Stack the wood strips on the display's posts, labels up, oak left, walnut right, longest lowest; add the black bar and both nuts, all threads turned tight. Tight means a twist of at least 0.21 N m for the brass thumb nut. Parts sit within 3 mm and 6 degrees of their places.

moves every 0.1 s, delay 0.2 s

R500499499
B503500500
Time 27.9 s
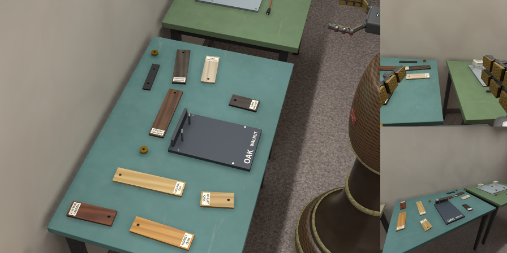C549 R623793638409508541540485590132e688684623

B510500500
B519500500
B528500500
R496499498 B536500499
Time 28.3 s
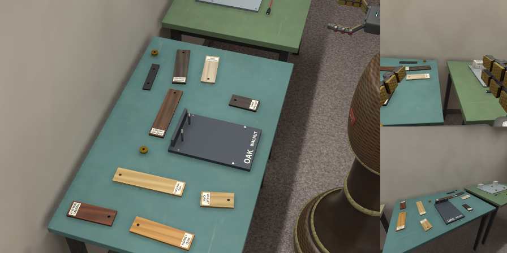C549 R620792638409507541540485590132e684684623

B542500499
B545500499
B546500500
B545500500
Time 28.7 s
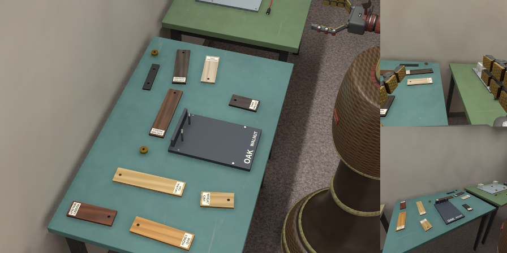C549 R602793638409508541540485590132e667684623

B542500500
B536500500
B528500500
B519500500
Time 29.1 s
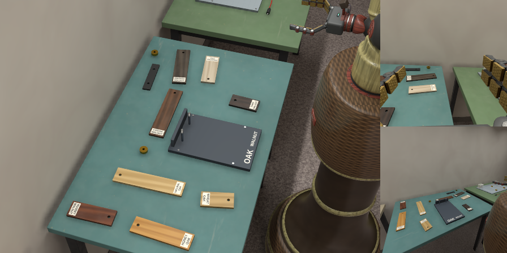C549 R585793638409508542540485590132e650684623

B510500499
hold
hold
hold
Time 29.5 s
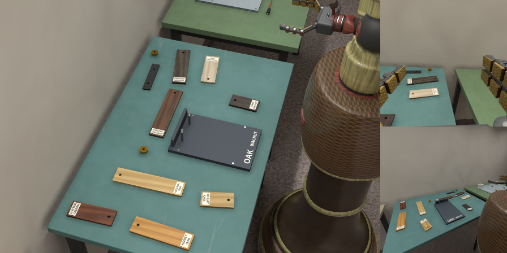C549 R580792638409508542540485590132e646683623

hold
hold
hold
hold
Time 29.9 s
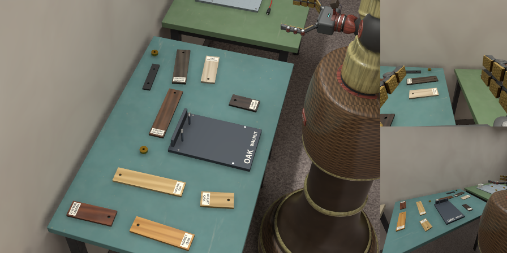C549 R580792638409508542540485590132e645684623

hold
R495498496502496500460
R488497491504491499460
R477495484508484498460
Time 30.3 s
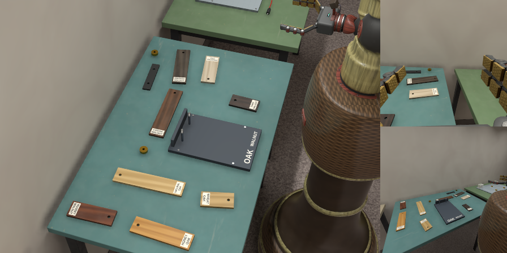C549 R579792637409507540539484591132e645684623

R468494476512476498500
R462495467516469498500
R462496462518465498460
R467499458519464498460
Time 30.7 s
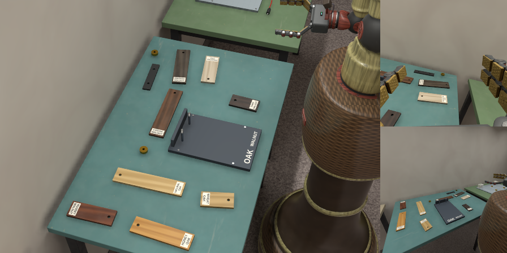C549 R567791629401506511509469595126e636682624

R473501457520463499460
R479503457520463500461
R484505459520463501500
R490507463521463502500
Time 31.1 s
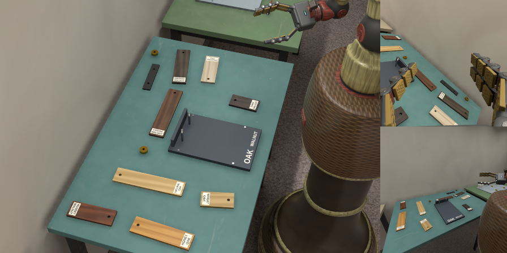C549 R554792612408512462462445574090e621680622

R494509467521463502500
R497510471521464503500
R499511476520464504500
R500512482520464505500
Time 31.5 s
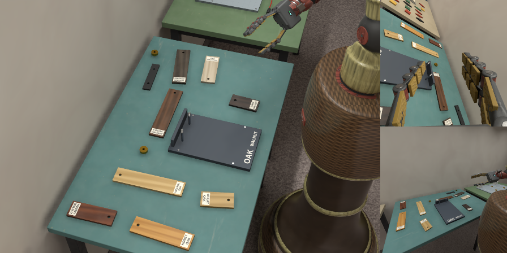C549 R551796599437527427437428528070e607678618

R499512488520464505500
R498512493520464506500
R496512498519464506500
R492510503519464507500
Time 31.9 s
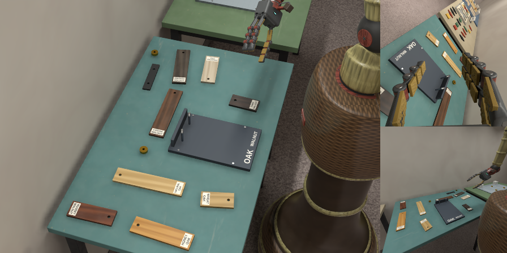C549 R550801593477547415442423473070e594676611

R488509507519464508500
R482506511519464508500
R477505512518464508500
R470501514518464509500
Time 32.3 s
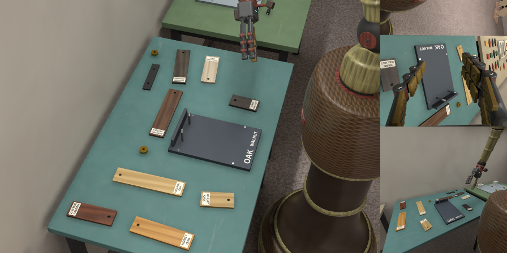C549 R545806596514568428476432431070e582675602

R465499514517464509500
R456494514518464510500
R451492511517464510500
R444487507517464510500
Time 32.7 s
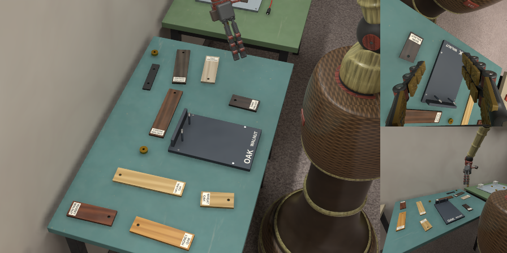C549 R530807603534585461526451416070e572674591

R441485503517465510500
R437481498516467510500
R439480493515469510500
R440479489513472509500
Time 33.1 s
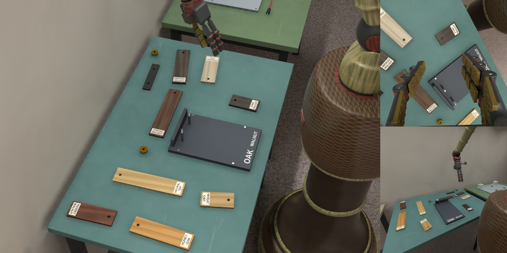C549 R505801605532595500570476433070e564673578

R444480486512475509500
R453485485510479508500
R463490486508483506500
R477497490505489504500
